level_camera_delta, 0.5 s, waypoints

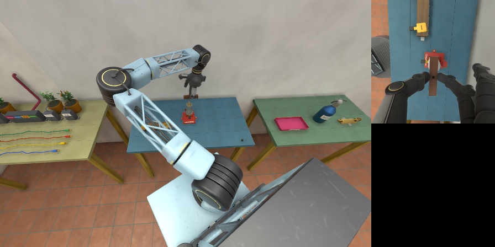R 37 662 747, -15 99 -1, -7 0 100, 13, tips 0 -19 175, 30 100 174, 0 17 177, -30 95 176. Camera 922, 0 80 60, 100 0 0

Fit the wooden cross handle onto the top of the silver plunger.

R490508504501501501487t500527486i500500500m500456473r500500500
